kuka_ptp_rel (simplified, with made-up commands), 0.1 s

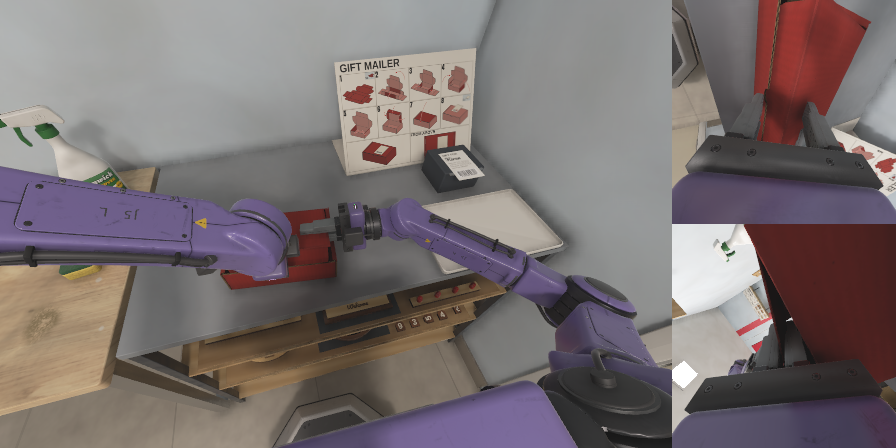R joints 37 53 127 111 -30 -44 -141, 472 -28 93, 11 99 -8, -30 -5 -95, 10. L joints 141 20 55 127 -70 -64 24, 423 32 104, 46 -4 -89, 89 -6 46, 55. Torso joints 678. Base. Head -12 51. Camera 124 -16 548, 61 -13 -78, -21 -98 0

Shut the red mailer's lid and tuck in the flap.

R: PTP_REL {A1 0.21, A2 0.00, A3 0.03, A4 -0.07, A5 0.12, A6 -0.08, A7 -0.06}
R: GRIP(25.2)
L: PTP_REL {A1 0.10, A2 0.01, A3 -0.02, A4 0.08, A5 0.06, A6 0.02, A7 0.01}
